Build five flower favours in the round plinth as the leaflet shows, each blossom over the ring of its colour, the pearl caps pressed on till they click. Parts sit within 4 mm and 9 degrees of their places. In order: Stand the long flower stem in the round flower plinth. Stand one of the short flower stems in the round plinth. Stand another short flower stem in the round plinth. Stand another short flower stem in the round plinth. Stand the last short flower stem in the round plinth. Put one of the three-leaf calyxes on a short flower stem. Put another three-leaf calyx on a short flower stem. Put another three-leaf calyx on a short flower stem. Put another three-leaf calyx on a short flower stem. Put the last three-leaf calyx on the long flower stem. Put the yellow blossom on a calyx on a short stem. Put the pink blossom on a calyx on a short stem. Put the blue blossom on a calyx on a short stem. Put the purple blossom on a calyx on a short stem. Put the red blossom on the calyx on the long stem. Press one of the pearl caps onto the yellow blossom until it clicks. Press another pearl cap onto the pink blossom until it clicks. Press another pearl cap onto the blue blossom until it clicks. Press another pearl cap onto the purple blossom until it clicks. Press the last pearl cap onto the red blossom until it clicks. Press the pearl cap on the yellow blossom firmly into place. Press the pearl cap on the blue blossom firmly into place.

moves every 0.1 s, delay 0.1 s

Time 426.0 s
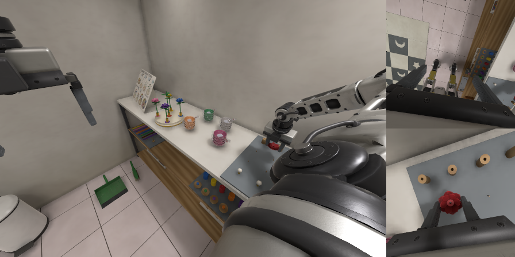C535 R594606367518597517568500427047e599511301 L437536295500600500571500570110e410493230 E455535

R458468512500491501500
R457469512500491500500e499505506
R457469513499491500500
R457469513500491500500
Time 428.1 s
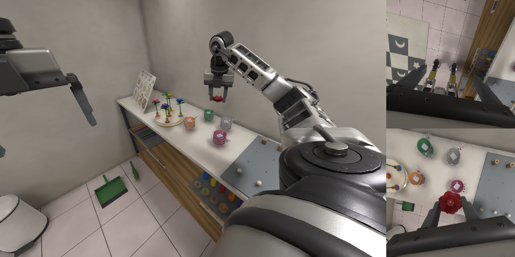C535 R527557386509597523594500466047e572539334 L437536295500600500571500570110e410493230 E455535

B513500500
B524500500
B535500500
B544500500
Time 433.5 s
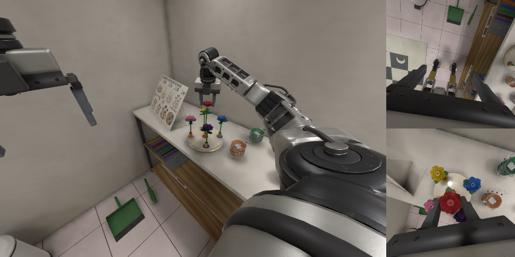C535 R518569398507597523596500473047e561544339 L437536295500600500571500570110e409493230 E455535

R500505500
R500507500
R500508500
R500509500
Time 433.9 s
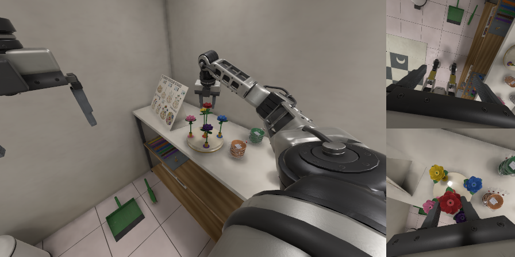C535 R518572399507597523596500473047e562544338 L437536295500600500571500570110e410493230 E455535

R500509501
R500506501
hold
hold
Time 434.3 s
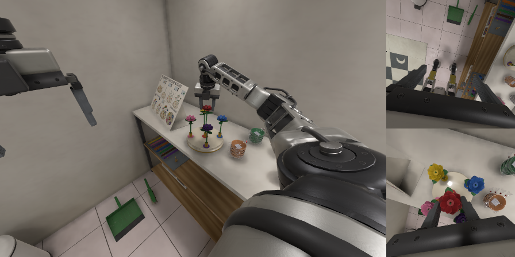C535 R518575399507597523596500473047e562545338 L437536295500600500571500570110e410493230 E455535

hold
R500500500500500500516
hold
hold
hold
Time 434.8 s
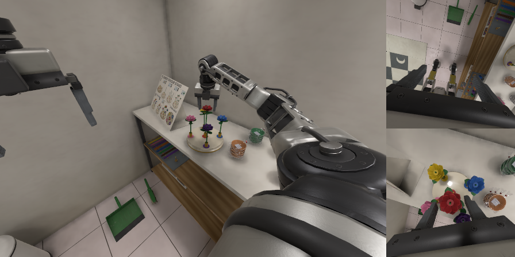C535 R518575399506597523596500473063e562545338 L437536295500600500571500570110e410493230 E455535

R500496500
R500489500
R500481500500499500500
R500474500499498500500
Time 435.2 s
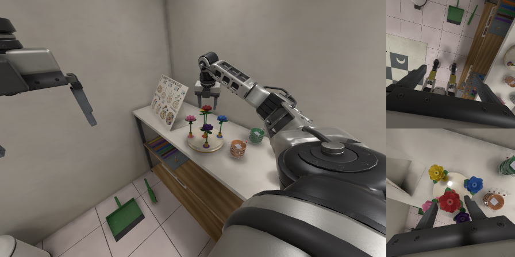C535 R518570399506597523596500474063e561544339 L437536295500600500571500570110e410493230 E455535

R500477499498497500471
R499488499498496500500
R499496500498497500500
hold
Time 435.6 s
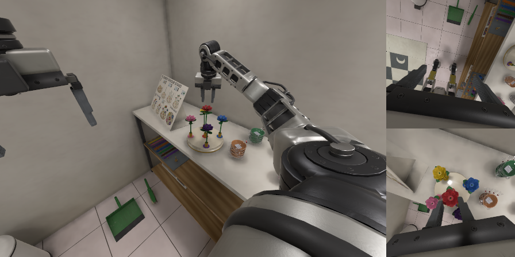C535 R518563399505598521598499478034e559542340 L437536295500600500571500570110e410493230 E455535

hold
hold
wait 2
B497500500
B490500500
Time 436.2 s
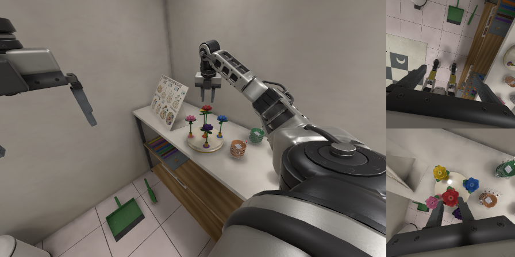C535 R518563399505598520598499478034e559541340 L437536295500600500571500570110e410493229 E455535

B481500500
B472500500
B463500500
B454500500
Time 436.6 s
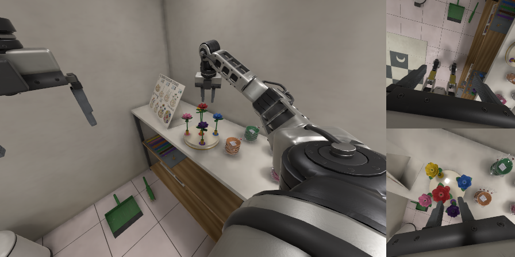C535 R518564399505598520598499478034e559541339 L437536295500600500571500570110e410493229 E455535

B447500500
B442500499
B438500499
B435500500
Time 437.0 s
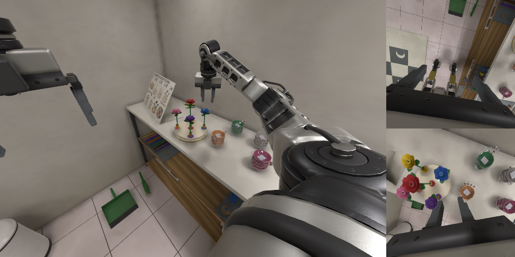C535 R518563399505598520598499478034e559541340 L437536295500600500571500570110e410493229 E455535

B433500500
B433500500
B434500500
B437500500
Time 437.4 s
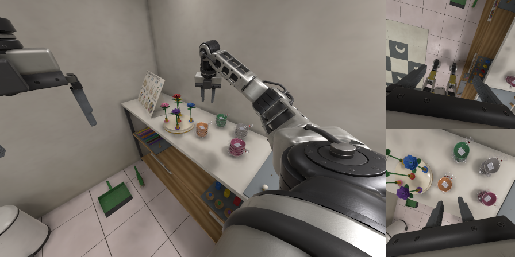C535 R518563399505598520598499478034e559542340 L437536295500600500571500570110e409493230 E455535

B441500499
B446500499
B453500500
B461500500
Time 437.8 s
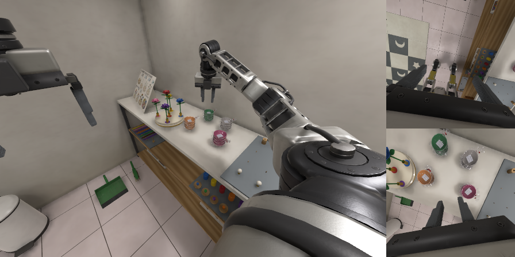C535 R518563399505598521598499478034e558542340 L437536295500600500571500570110e409493230 E455535

B470500500
B479500500
B489500500
hold
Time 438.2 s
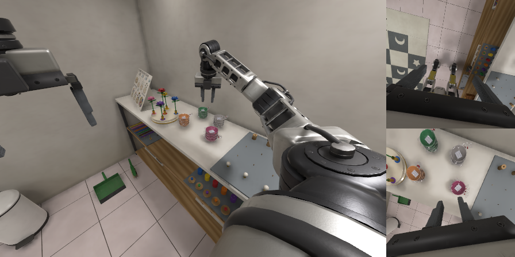C535 R518563399505598521598500478034e558542340 L437536295500600500571500570110e409493230 E455535

hold
hold
hold
hold
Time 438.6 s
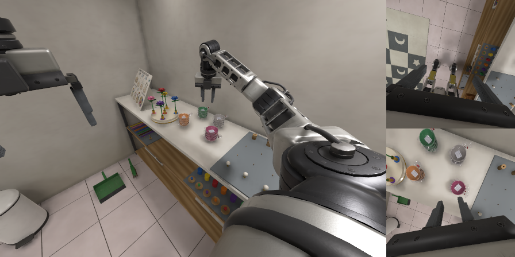C535 R518563399505598520598499478034e559542340 L437536295500600500571500570110e409493230 E455535

hold
R503505493499498500500
R508512484498496500500
R513519476497494500500
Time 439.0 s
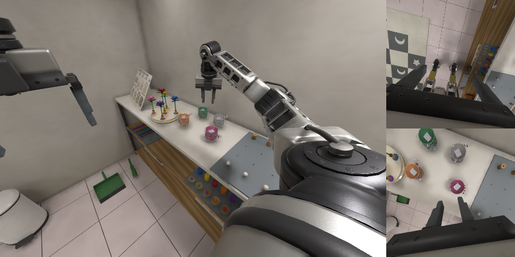C535 R519566395505598519598499481034e563542338 L437536295500600500571500570110e410493230 E455535

R515524469496493500500
R517526465495492500500
R517527463495491501500
R518528463495491501500
